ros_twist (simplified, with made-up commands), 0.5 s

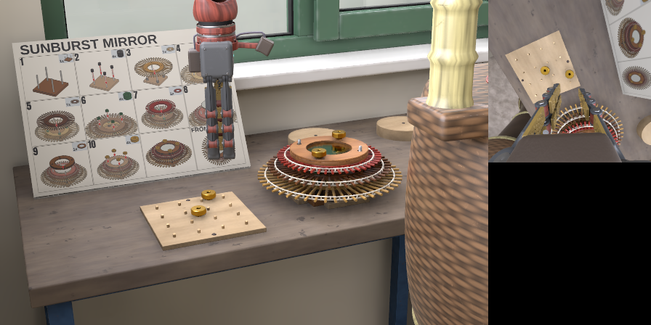R 456 336 112, 0 0 -100, 97 -25 0, 38. Camera -647 569 474, 92 -23 -33, -25 -97 -3

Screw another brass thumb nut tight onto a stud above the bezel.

twist: {linear: {x: 0.013, y: 0.045, z: -0.117}, angular: {x: 0.00, y: 0.00, z: 0.58}}
gripper: {position: 0.038}
